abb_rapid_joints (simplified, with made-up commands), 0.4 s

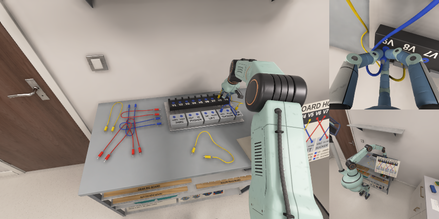R joints 19 51 57 -2 45 -92, 681 -251 932, 30 -16 -94, 28 96 -8, 7, tips 0 -10 146, 9 5 145, -10 8 146. Torso joints 274. Base. Camera 49 203 1523, 68 -7 -73, -10 -99 0
MoveAbsJ [18.7,51.1,56.9,-1.5,44.7,-91.5], v10, fine, tool0;
g_MoveTo 6.5;
Set_thumb [0.0,-10.5,146.3];
Set_index [9.2,5.1,145.1];
Set_middle [-10.2,7.7,146.0];
Set_torso [273.9];
Set_base [0.0,0.0,0.0];

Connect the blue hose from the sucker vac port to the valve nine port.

MoveAbsJ [19.0,55.7,47.9,0.1,53.7,-92.8], v100, fine, tool0;
g_MoveTo 18.0;
Set_thumb [0.0,12.8,131.8];
Set_index [-17.0,-9.6,124.8];
Set_middle [16.3,-9.3,124.5];
Set_base [0.1,0.1,0.0];
